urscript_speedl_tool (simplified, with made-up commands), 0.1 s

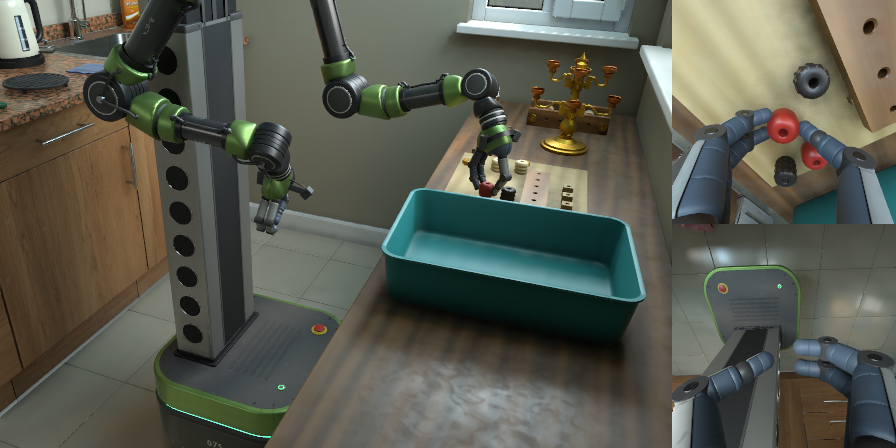R -126 634 1190, -12 99 3, -29 0 -96, 19, tips 0 -19 130, 12 18 131, -12 17 130. L 381 567 1307, 0 100 0, 51 0 -86, 28, tips 0 23 145, 12 -21 146, -12 -22 147. Base. Camera 1376, 1 46 89, 100 -3 0

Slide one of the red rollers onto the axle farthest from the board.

right: speedl(in_tool([0.000, 0.000, 0.000, 0.00, 0.00, 0.00]), a=5)
right: rq_move(216)
right: set_thumb([0.000, 0.000, 0.000])
right: set_index([0.000, 0.000, 0.000])
right: set_middle([0.000, 0.000, 0.000])
left: speedl(in_tool([0.120, -0.118, -0.142, 0.00, 0.00, -0.18]), a=5)
left: rq_move(231)
left: set_thumb([0.000, 0.000, 0.000])
left: set_index([0.000, 0.000, 0.000])
left: set_middle([0.000, 0.000, 0.000])
set_base([0.000, 0.000, 0.00])
